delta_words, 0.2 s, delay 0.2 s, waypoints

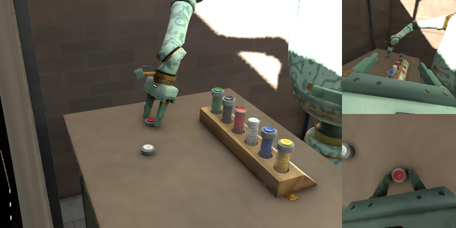R -50 542 1002, -27 94 -20, -59 0 81, 52. L 345 293 691, -63 7 78, 78 10 62, 110. Base. Camera 562, 1 46 89, 100 -2 0

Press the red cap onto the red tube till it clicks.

R left 1 down 2 near 1 tipnear 1 close 26 L right 0 B500500500
